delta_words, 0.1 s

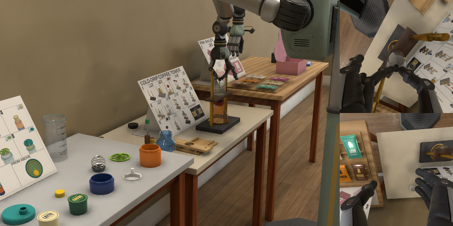R 355 402 2475, 0 100 0, -50 0 -87, 86, tips 0 -53 145, 23 51 147, 0 51 147, -23 51 147. L 237 479 2213, 1 100 -3, -100 1 0, 8, tips 0 13 144, 23 -78 145, 0 -12 146, -23 -78 145. Base. Camera 732, 0 29 96, 100 1 0

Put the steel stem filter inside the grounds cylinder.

R right 0 tipaway 0 open 1t500500500i500500500m500500500r500500500 L down 13 near 1 tipaway 0 close 8t500492496i500500500m500514494r500499500
